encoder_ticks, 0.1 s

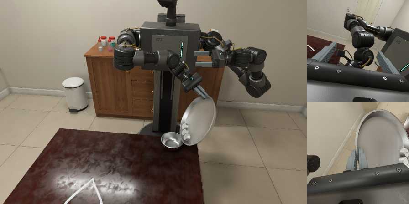R joints 93 -4 -95 116 -47 -56 -21, 453 199 981, 55 70 -45, 62 -71 -34, 7. L joints 44 43 -2 134 -61 29 -81, 388 144 1152, -1 -100 -7, -100 0 7, 110. Torso joints 659. Camera 1342 17 1506, -83 -7 -55, -10 100 2
3103,2007,968,3365,1515,1414,1815,7,2552,2536,2031,3573,1355,2381,1122,110,659

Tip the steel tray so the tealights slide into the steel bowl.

3062,2079,945,3416,1688,1374,1652,0,2553,2535,2029,3574,1355,2379,1123,110,659
